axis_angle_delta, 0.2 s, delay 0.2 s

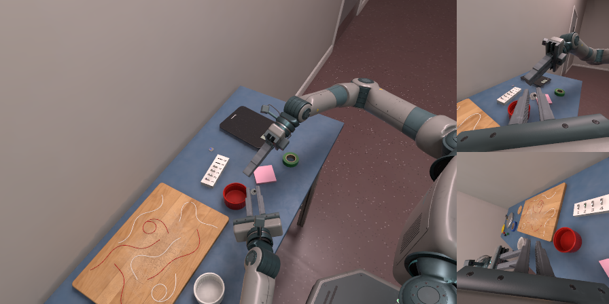R 608 20 175, 22 85 -48, 12 -51 -85, 13. L 558 76 170, 52 -82 -22, -81 -56 18, 19. Base. Camera 308 614 1049, 35 -55 -76, -86 -51 -2

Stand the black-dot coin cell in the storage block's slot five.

right position: -2.8 2.6 -0.6; rotation: 0.85 0.45 0.27 7.4
left position: 0.6 -0.7 0.4; rotation: -0.86 -0.40 -0.33 0.9; gripper: 1.5
base: 0.0 0.0 0.0
